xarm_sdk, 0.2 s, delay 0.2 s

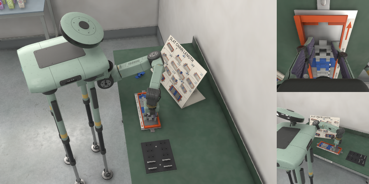R 379 -372 915, 4 14 -99, -95 30 0, 42. Base. Camera -173 -1364 2349, 29 62 -73, 90 -43 -1
arm.set_servo_cartesian([379.2, -372.1, 914.7, 179.9, 8.2, -107.3])
arm.set_gripper_position(297)
base.move(0.0, 0.0, 0.0)

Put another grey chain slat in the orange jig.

arm.set_servo_cartesian([383.0, -362.7, 913.8, 180.0, 8.3, -107.3])
arm.set_gripper_position(238)
